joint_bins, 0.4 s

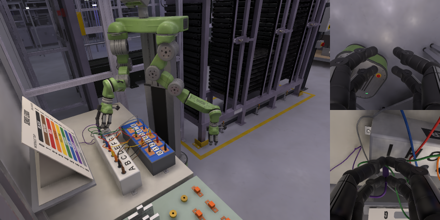R joints -31 -26 77 61 21 -115 -11, 509 -30 958, 42 -10 -90, 25 97 0, 0, tips 19 -4 147, 18 6 148, -18 9 147, -18 -7 147. L joints 105 -35 76 23 159 75 -98, 3 490 669, 0 1 -100, 89 47 0, 24, tips 18 20 146, 18 -20 147, -18 -20 147, -18 20 147. Torso joints 740. Base. Camera 1123 811 1586, -74 -47 -49, -51 86 -6

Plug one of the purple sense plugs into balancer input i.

128 128 122 127 124 137 125 0 128 129 128 128 127 128 128 128 128 128 129 127 127 128 128 128 128 128 129 47 128 128 128 128 128 128 128 128 128 128 128 128 128 128 128 128
